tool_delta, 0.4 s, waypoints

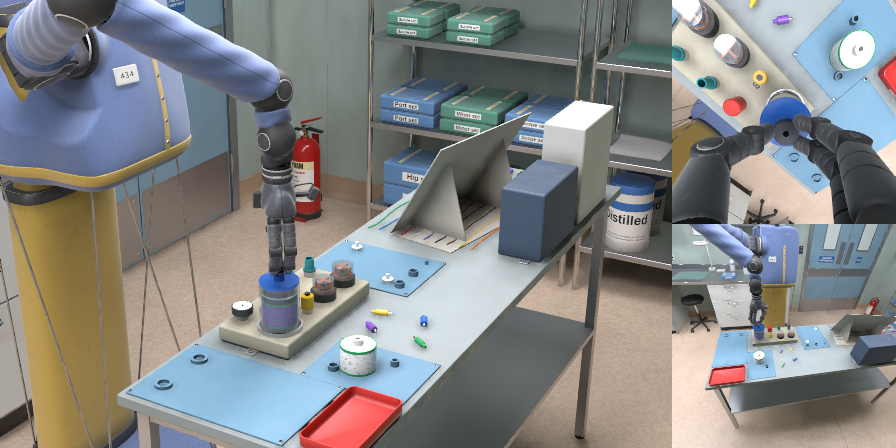R -119 901 1990, -1 100 0, 21 1 -98, 21, tips 0 -23 175, 15 21 178, -15 22 178. Base. Camera 1052, 0 38 92, 100 0 0

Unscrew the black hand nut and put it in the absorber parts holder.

R499500495500500475485t500526488i500480492m500479492 B500500500
